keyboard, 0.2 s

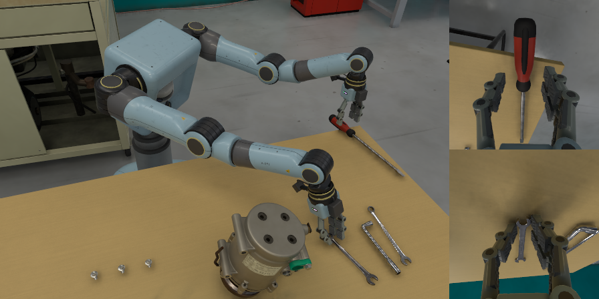R 294 810 585, 31 93 -20, 78 -13 61, 22. L 443 774 1059, 4 100 -3, 89 -2 45, 54. Camera 824, 1 65 76, 100 -1 0

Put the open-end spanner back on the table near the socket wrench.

R> x3 L> d1 f2 s1
